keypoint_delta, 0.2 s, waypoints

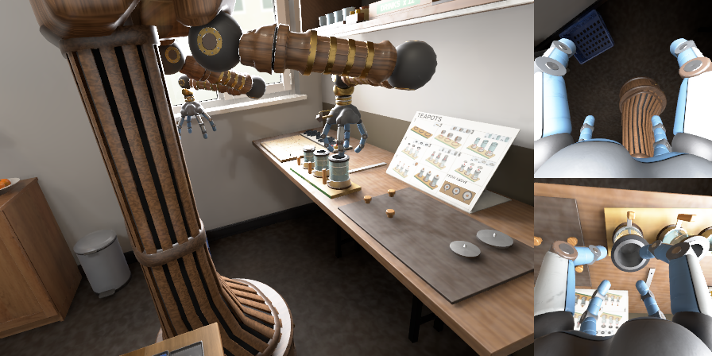R 274 385 1123, 0 100 1, 40 -1 91, 84, tips 0 -52 179, 52 0 179, 0 52 179, -51 0 179. L -445 361 1602, 0 100 0, 81 0 59, 195, tips 0 110 179, 110 0 179, 0 -110 179, -110 0 179. Base. Camera 570, -5 39 92, 99 12 0

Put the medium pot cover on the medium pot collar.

R521504452498499495502501503t500500500i500500500m500500500r500500500 L500500500 B500500500
